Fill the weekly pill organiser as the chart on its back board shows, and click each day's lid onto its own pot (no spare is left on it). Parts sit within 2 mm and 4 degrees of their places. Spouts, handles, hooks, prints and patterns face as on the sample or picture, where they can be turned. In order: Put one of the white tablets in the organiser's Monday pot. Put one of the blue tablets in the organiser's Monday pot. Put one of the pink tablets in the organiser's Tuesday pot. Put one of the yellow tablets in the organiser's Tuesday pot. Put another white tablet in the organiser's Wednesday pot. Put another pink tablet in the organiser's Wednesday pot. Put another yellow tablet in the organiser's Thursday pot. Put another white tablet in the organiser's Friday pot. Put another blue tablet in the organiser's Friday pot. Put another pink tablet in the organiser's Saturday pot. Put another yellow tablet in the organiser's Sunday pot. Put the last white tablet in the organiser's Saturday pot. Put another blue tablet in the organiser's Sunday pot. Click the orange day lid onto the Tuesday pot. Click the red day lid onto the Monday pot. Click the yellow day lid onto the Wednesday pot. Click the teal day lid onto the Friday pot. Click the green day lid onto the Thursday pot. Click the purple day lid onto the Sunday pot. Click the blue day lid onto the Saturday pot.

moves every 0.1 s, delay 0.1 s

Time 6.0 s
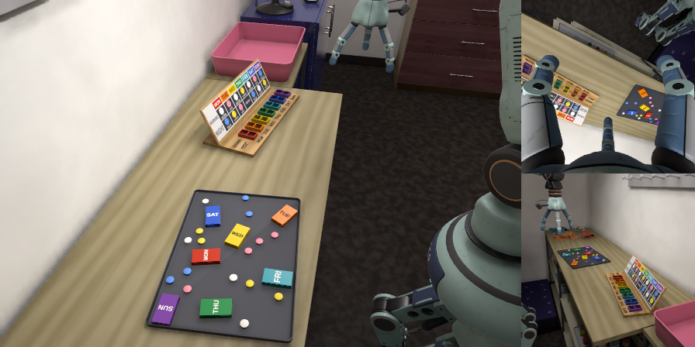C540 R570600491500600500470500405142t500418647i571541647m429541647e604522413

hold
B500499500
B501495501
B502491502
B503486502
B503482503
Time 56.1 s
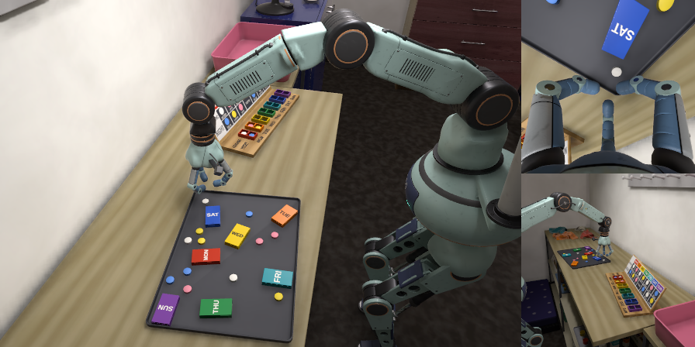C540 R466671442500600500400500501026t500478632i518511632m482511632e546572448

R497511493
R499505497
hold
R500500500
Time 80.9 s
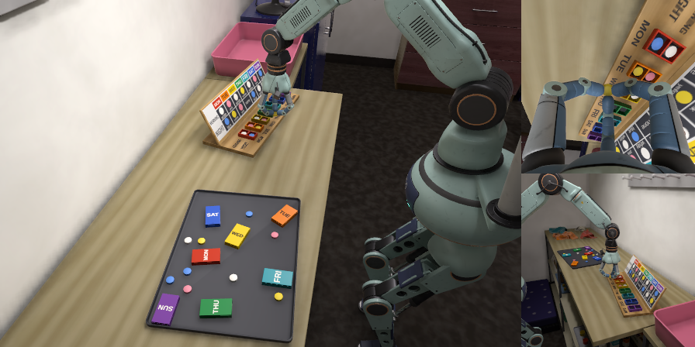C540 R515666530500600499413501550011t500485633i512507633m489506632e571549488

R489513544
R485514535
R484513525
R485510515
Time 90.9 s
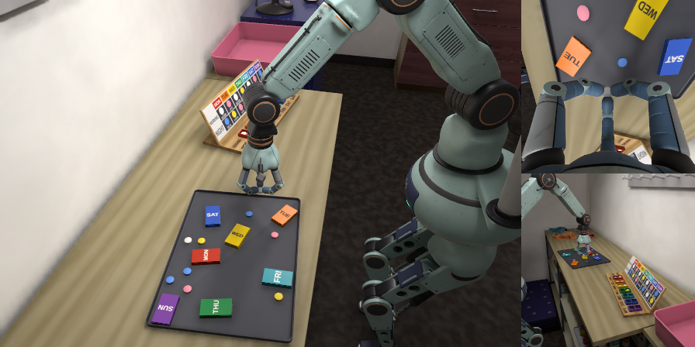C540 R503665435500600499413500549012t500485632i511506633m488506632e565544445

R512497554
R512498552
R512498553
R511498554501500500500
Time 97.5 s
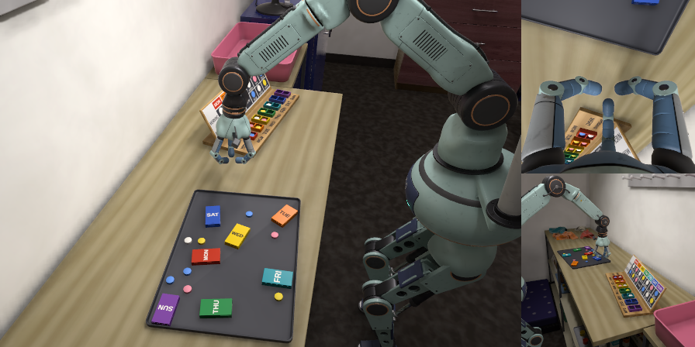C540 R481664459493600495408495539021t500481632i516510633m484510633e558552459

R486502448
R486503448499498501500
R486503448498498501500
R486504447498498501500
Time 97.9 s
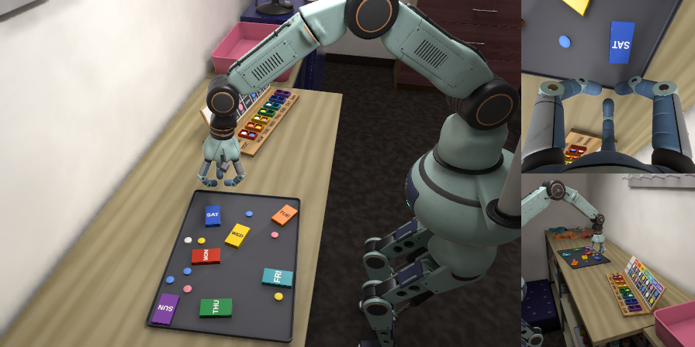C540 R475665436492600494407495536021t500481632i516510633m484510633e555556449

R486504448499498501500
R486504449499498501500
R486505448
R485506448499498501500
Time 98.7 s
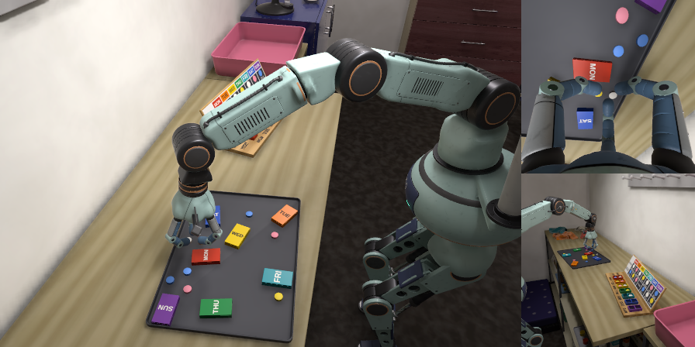C540 R463670392491599492405494531021t500481632i516510633m484510633e547579426

R493510474499499501500
R495509484
R497508491
R499505496
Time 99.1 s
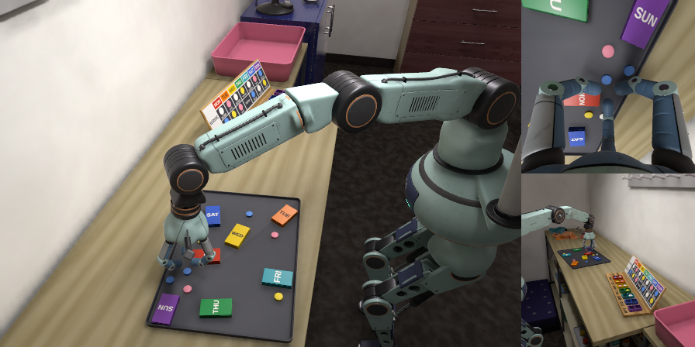C540 R460674382490599491405493531021t500481632i516510633m484510633e546593419

hold
hold
hold
R499507500
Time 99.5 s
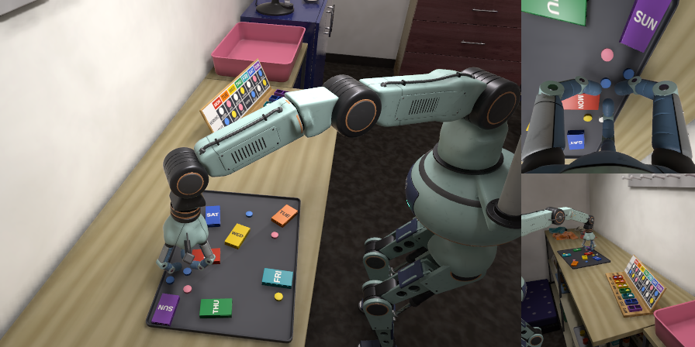C540 R460675381489599491405493531021t500481632i516510633m484510633e546595419

R499514500499500500500
R500516501
R500512501
R500509500
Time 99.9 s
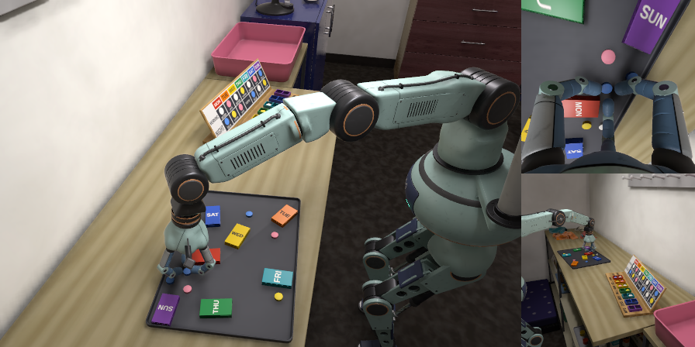C540 R460680382490599490405493531021t500481632i516510633m484510633e545598419

R500506499
hold
hold
Rt500505500i496497500m504497500
hold
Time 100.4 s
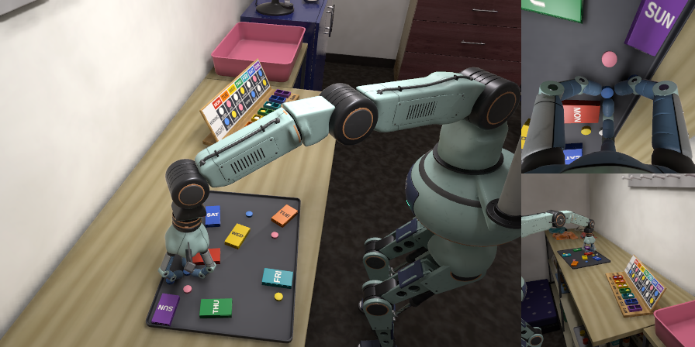C540 R460682381489599490405493531021t500481632i516510633m484510633e545600419

Ri496497500m504497500
Rt500504500i495498500m505497500
Rt500500499i498499498m502499498
Rt500502498i496498496m504498496
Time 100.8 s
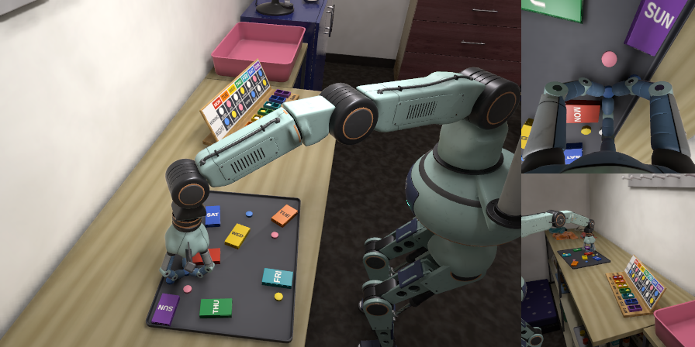C540 R460682381489599490405493531013t500486633i513507633m487507633e545600419

hold
R501498501i497498498m503498498
R501493503
R503488507
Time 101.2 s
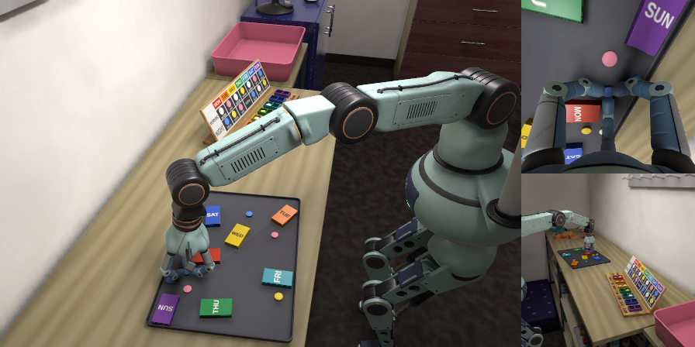C540 R460681381490599490405493531012t500486632i513507632m488507632e545599419

R507486513m502499499
R511484522501500499500
R515483531
R519484540
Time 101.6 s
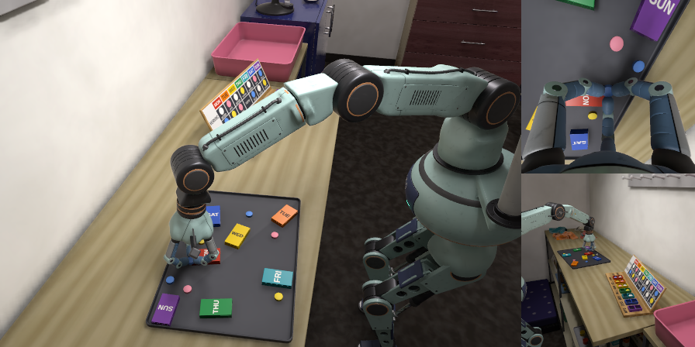C540 R463676387490599491405493531012t500486632i513507632m488507632e546586423

R522486545501500499500
R523488548
R523490548501500498500
R523491549
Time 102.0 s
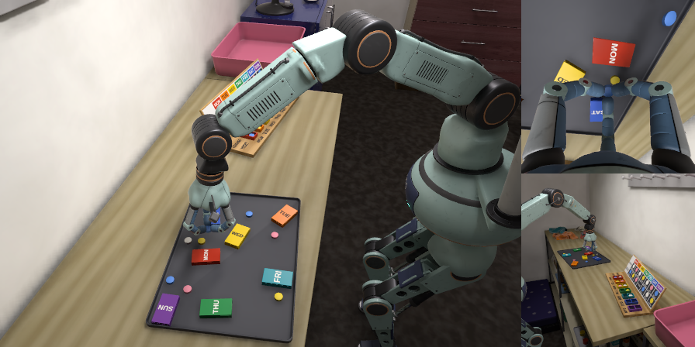C540 R472669406490599491405493531012t500486632i513507632m488507632e551565433

R523493549501500498500
R523494548502500498500
R522495548
R522495549
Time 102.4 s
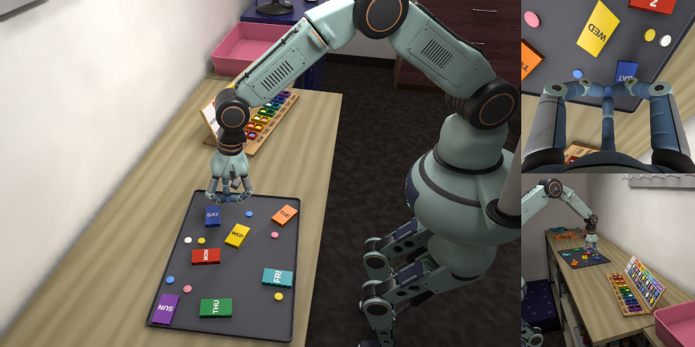C540 R482666428492599492405495531012t500486632i513507632m488507632e557553444

R521496549501500499500m501499500
R521497550502500498500t500501499i498498498
R521497550
R521498549
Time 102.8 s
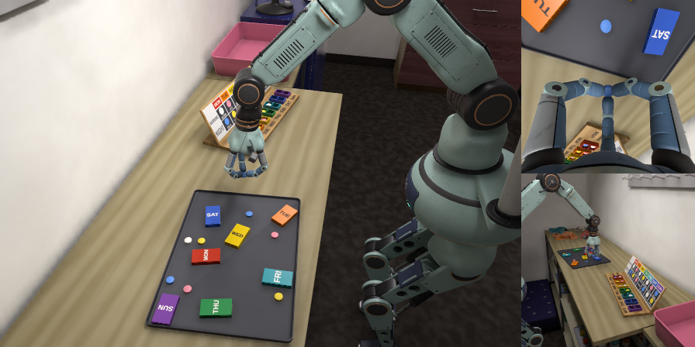C540 R492664450493600494405496530012t500486632i512507632m488507633e563546454

R521499550501500499500m502499498
R520499551502500498500i499499499m501499499
R520499550m502499499
R519499550t500502499
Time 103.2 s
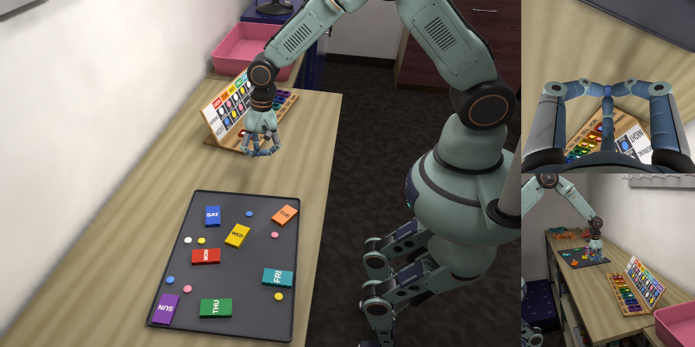C540 R502663472495600495405497530012t500486632i512506632m488507632e568542464

R519500550501500499500i498498499m503498498
R519501551502500498500t500503499
R518502551
R517502552502500499500i497498499
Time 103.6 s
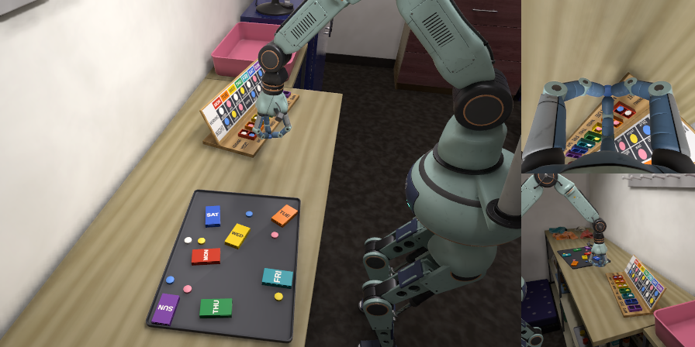C540 R510663494496600496405498530012t500486632i512506632m488507633e571541473

R516502552
R515503553501500499500i497498498
R514505552501500499500t500503498
R512506552502500499500
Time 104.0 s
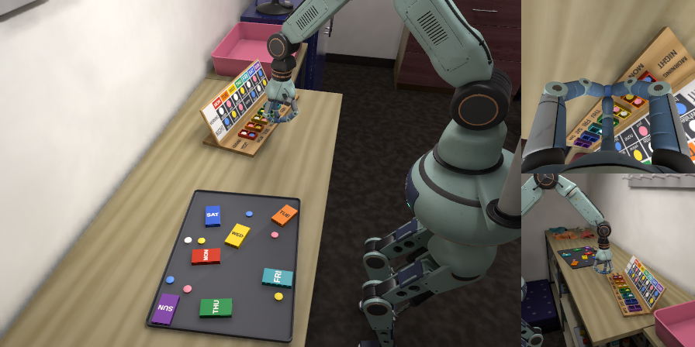C540 R518664517497600497405498530012t500486632i512506633m488507633e573543484

R510506552502500499500
R507508553
R503510551501500499500
R498512546
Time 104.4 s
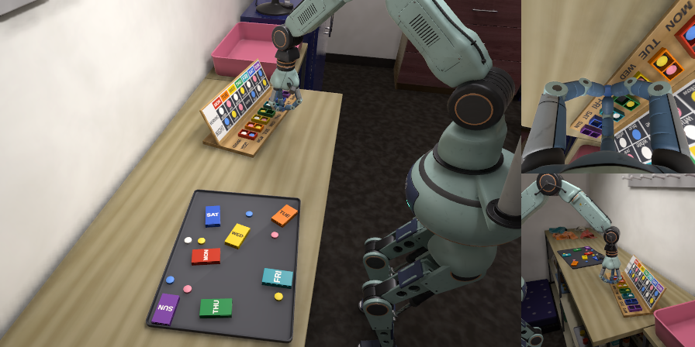C540 R522667540499600498405499530012t500486632i512506632m488507633e573550495

R493512538502500499500
R490512528
R489510518
R490507511
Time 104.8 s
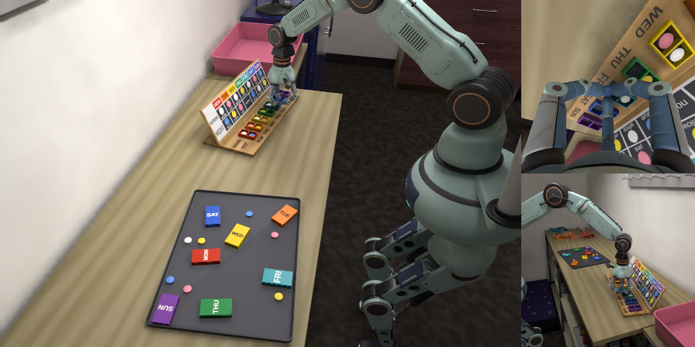C540 R520673557501600499405501530012t500486632i512506632m488507633e571563505

R492504505
R495502502
hold
hold
